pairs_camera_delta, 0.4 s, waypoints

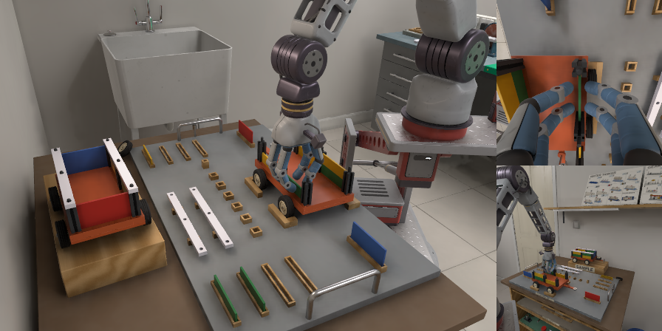R 96 28 871, 2 87 49, -90 24 -37, 16, tips 18 -15 146, 18 16 146, -18 16 147, -18 -16 147. Base. Camera 546, 1 -87 -48

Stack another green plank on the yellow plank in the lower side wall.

position x=-16 y=-35 z=-67 grip=-1 thumb thumb_x=+0 thumb_y=+0 thumb_z=+0 index index_x=+0 index_y=+0 index_z=+0 middle middle_x=+0 middle_y=+1 middle_z=-1 ring ring_x=+0 ring_y=-1 ring_z=+0
